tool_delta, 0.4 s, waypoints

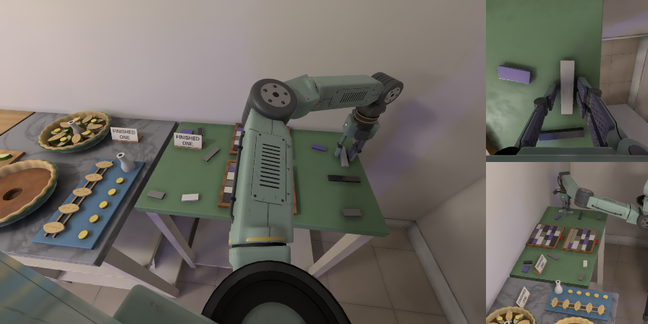R 376 493 489, 0 100 0, 98 0 -20, 36. Base. Head 22 48. Camera 1314, 0 74 67, 100 0 0

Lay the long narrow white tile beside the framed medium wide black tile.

R500500500500500500480 B500500500
